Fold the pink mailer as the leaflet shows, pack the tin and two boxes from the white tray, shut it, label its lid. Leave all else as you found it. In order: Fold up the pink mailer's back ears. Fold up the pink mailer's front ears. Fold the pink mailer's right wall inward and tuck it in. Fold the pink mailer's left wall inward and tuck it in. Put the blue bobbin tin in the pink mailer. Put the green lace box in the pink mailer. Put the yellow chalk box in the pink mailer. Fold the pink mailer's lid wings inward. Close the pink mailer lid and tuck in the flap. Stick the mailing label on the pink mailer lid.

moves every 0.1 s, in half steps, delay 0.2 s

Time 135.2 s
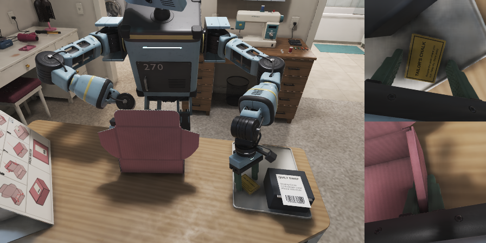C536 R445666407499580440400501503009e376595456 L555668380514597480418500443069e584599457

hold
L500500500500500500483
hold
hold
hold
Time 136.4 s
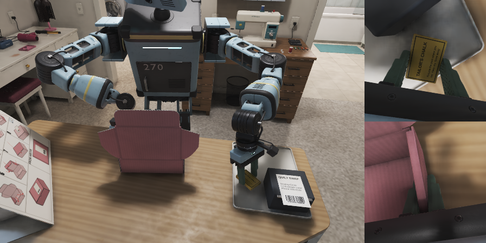C536 R445666407499580440400501503009e376595456 L555660380514597480418500443049e585594457

L498500499
hold
L500494500
L497460501
L492426505500502500500
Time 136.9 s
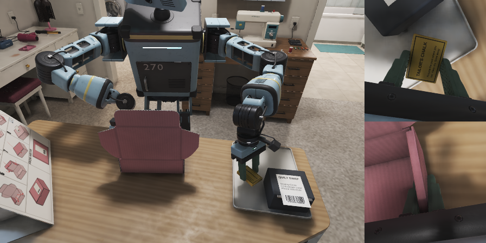C536 R445667407499580440400501503009e376595456 L555656380514597480418500443049e585593457

L476428521500508500500
L461452539500516500500e516470512
L441476556500524500500
L428490567502528501500
L422498573503530499500
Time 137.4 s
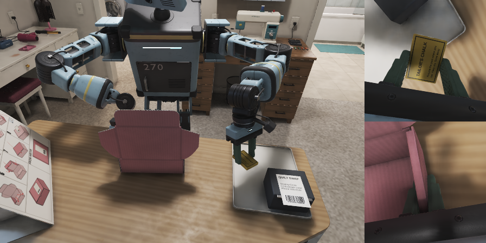C536 R445667407499580440400501503009e376595456 L549642386512597478413500450049e588586459

L422500573503530499500
L423500571502528501500e497492498
L421500567502528501500e490488494
L415500554502526501500
L410504538502524501500
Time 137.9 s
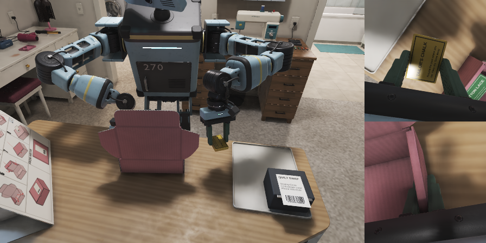C536 R445667407499580440400501503009e376595456 L528641406506597476403500475049e590585461

R497510498 L404510520500520500500
L400508504500516500500
L396508495500514500500e417500460
L398512491500514500500e415500466
L415524491499512502500e425508474
